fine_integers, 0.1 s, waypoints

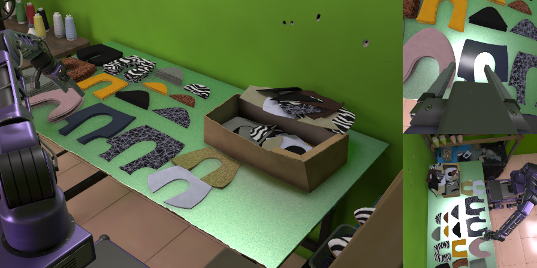R 530 538 117, 52 -2 -85, 10 -99 9, 72. Camera -369 -787 943, 65 53 -55, 64 -77 0
53041,53847,11696,29620,1843,8344,7158

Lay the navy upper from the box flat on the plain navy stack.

51042,53757,16296,29601,1738,8306,7158
